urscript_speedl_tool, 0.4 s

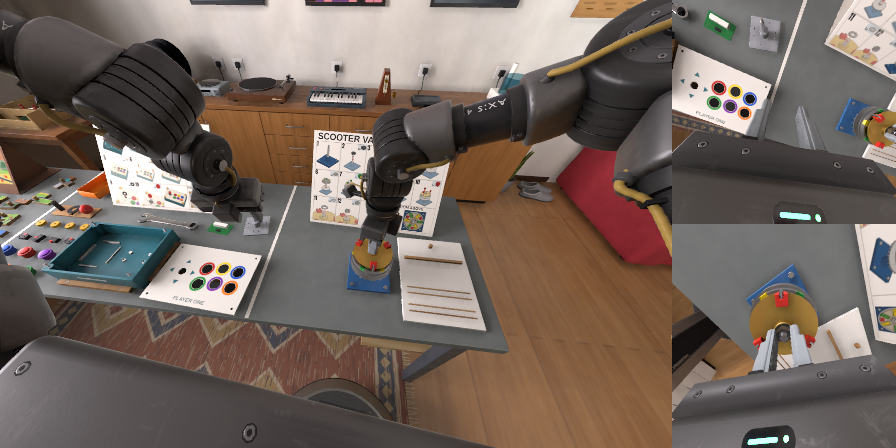R 96 455 334, 1 100 0, 44 0 90, 18. L -194 358 342, -1 94 34, 100 0 1, 36. Base. Camera 592, 0 75 67, 100 0 0

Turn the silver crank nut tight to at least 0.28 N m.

speedl(in_tool([-0.002, 0.000, 0.000, 0.00, -0.01, 2.16]), a=5) # right
rq_move(255) # right
speedl(in_tool([0.000, 0.000, 0.000, 0.00, 0.00, 0.00]), a=5) # left
rq_move(172) # left
set_base([0.000, 0.000, 0.000])
